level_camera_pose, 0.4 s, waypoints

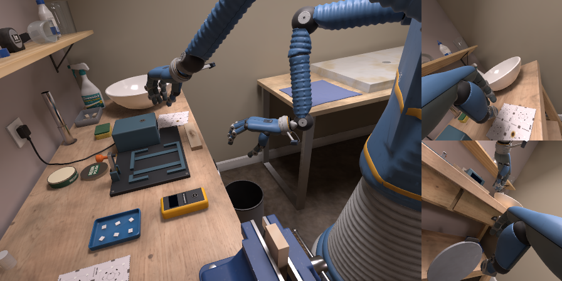R 77 647 985, -57 81 16, -75 -59 29, 92, tips 26 16 198, 37 132 200, 7 136 200, -22 136 194. L -250 366 1012, -31 91 28, 69 41 -60, 14, tips 26 -55 198, 37 -95 200, 7 -95 199, -22 -96 194. Camera 1337, -6 51 86, 99 12 0
R519662496443581516425441529092t500500500i500500500m500500500r500500500 L437592503469591528569541440014t500500500i500500500m500500500r500500500

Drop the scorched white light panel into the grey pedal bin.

R504639506421559515443419516062t500514500i500481500m500480500r500481500 L435605508468591528568542440014
